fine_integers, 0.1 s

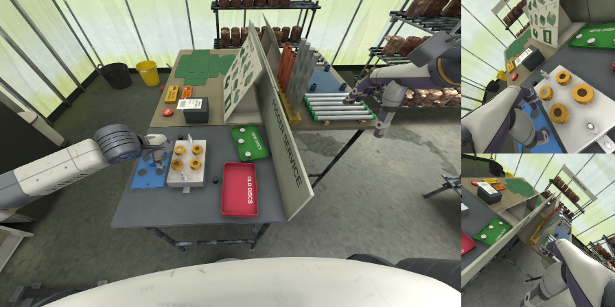R 398 -344 312, 0 0 -100, 100 0 0, 96, tips 15 -12 123, 21 106 124, 4 106 125, -13 107 122, -28 104 102. L 496 190 79, 0 0 -100, -99 17 0, 50, tips 15 -14 124, 24 -79 125, 6 -79 125, -10 -40 66, -22 -39 59. Base. Head -6 52. Camera 124 -7 557, 61 -6 -79, -10 -99 0
39791,-34423,31152,22213,22211,-8,9600,1494,-1203,12306,2111,10564,12424,394,10632,12533,-1255,10667,12163,-2815,10435,10223,49573,18995,7866,20215,-24028,-28,5022,1479,-1406,12425,2390,-7940,12490,610,-7917,12491,-957,-4034,6573,-2152,-3940,5881,0,0,0,-1022,9092

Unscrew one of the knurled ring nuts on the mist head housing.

39806,-34460,31131,22216,22214,1,9600,1492,-1200,12307,2112,10562,12425,393,10631,12533,-1256,10666,12164,-2816,10434,10224,48430,15694,7566,22804,-21583,-25,5041,1493,-1389,12418,2388,-7946,12487,609,-7911,12495,-959,-4052,6490,-2160,-3950,5905,-4,-13,1,-1019,9091
